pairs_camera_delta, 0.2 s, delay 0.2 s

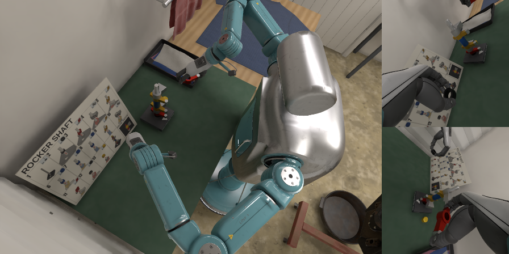R 1 -202 964, -20 19 96, -93 28 -25, 75, tips 15 3 125, 21 95 126, 4 90 126. L -197 89 845, -23 47 85, 46 82 -33, 24, tips 16 -26 125, 22 -65 125, 4 -65 125. Base. Camera 1012, 11 -43 -90

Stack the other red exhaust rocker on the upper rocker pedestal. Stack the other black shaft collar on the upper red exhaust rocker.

R: position x=-25 y=+5 z=-48 rotation rx=-1.7 ry=+6.1 rz=+12.7 grip=-15 thumb thumb_x=+1 thumb_y=+15 thumb_z=+0 index index_x=-1 index_y=-14 index_z=+1 middle middle_x=+0 middle_y=-1 middle_z=+0 | L: position x=+5 y=-24 z=+2 rotation rx=-0.5 ry=+1.8 rz=+3.5 grip=-15 thumb thumb_x=+1 thumb_y=-16 thumb_z=-4 index index_x=-1 index_y=+11 index_z=-3 middle middle_x=+0 middle_y=+6 middle_z=-2
